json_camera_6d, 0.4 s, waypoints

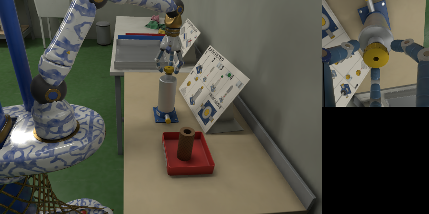R 37 -169 1095, -6 84 54, -77 -38 51, 57, tips 0 -37 146, 31 18 146, -31 18 146. Base. Camera 691, 6 -84 -54
{"arm": {"position": [0.037, -0.169, 1.095], "rotation": [-0.637, 0.384, -0.668, -0.768, -0.382, 0.513], "gripper": 0.057, "thumb": [0.000, -0.037, 0.146], "index": [0.031, 0.018, 0.146], "middle": [-0.031, 0.018, 0.146]}, "base": [0.000, 0.000, 0.000]}

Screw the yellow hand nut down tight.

{"arm": {"position": [0.037, -0.169, 1.096], "rotation": [0.220, 0.538, -0.813, -0.974, 0.072, -0.216], "gripper": 0.057, "thumb": [0.000, -0.037, 0.146], "index": [0.031, 0.018, 0.146], "middle": [-0.032, 0.019, 0.146]}, "base": [0.000, 0.000, 0.000]}
